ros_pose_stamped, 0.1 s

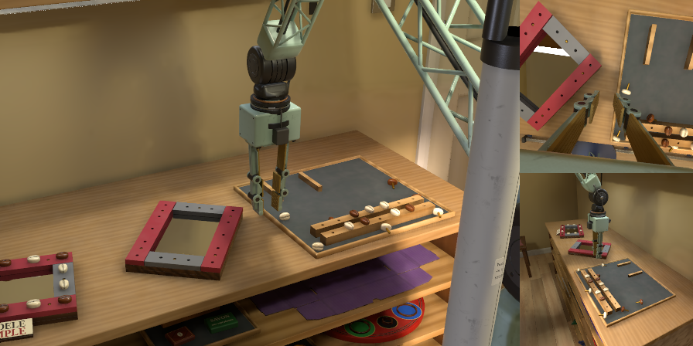R 858 -33 860, 0 1 -100, -1 -100 -1, 37. Camera -496 745 1681, 79 -44 -43, -48 -88 1
pose: {position: {x: 0.8585, y: -0.0328, z: 0.8598}, orientation: {x: -1.000, y: 0.004, z: 0.000, w: 0.006}}
gripper: {position: 0.0372}

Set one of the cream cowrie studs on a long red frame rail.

pose: {position: {x: 0.8668, y: -0.0748, z: 0.8588}, orientation: {x: -0.997, y: 0.074, z: 0.002, w: 0.000}}
